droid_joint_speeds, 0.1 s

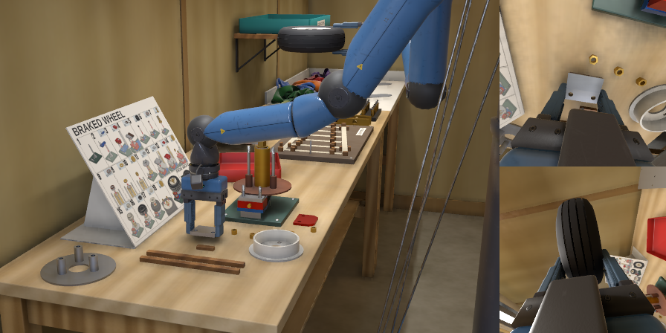R joints 84 -8 124 89 -87 26, 335 -493 402, 100 5 0, 0 0 -100, 68. L joints -7 25 54 -4 -79 -88, 567 173 25, 0 6 -100, -100 9 0, 60. Torso joints 818. Camera 179 1456 556, 21 -94 -28, -98 -21 -1

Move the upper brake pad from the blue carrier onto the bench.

[0.00, 0.00, 0.00, 0.00, 0.00, 0.00, 0.39, 0.00, 0.04, -0.18, 0.00, 0.14, 0.01, 0.47, 0.000]
